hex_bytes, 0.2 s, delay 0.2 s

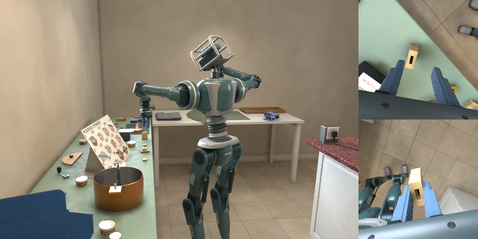R 331 309 2391, 0 100 0, 74 0 67, 17. L -253 539 2187, 0 100 0, 63 0 -77, 46. Base. Camera 654, 0 22 98, 100 -1 0

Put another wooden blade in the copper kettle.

800800800800800800FF97DD7A68AE80280082D955800800800
